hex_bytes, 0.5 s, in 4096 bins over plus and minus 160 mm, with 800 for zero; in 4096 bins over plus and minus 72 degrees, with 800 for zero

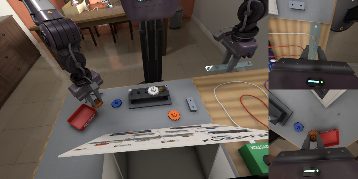R -222 418 329, 0 100 0, -64 0 -77, 21. L 328 382 422, -1 100 0, -5 0 100, 29. Base. Camera 523, -10 74 66, 99 14 0

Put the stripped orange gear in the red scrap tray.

59CB5097C8057F783BFFF800800800800800800FFF800800800
